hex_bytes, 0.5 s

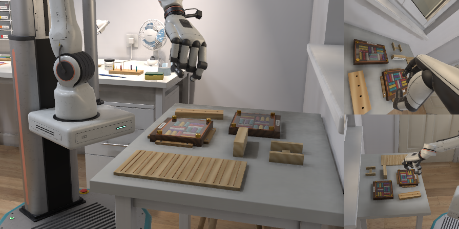R 44 232 1233, -12 99 -7, 49 0 -87, 30, tips 23 31 157, 23 102 159, 9 62 105, -14 57 94, -30 56 84. Base. Camera 377, 0 27 96, 100 -1 0

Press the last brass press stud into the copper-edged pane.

done
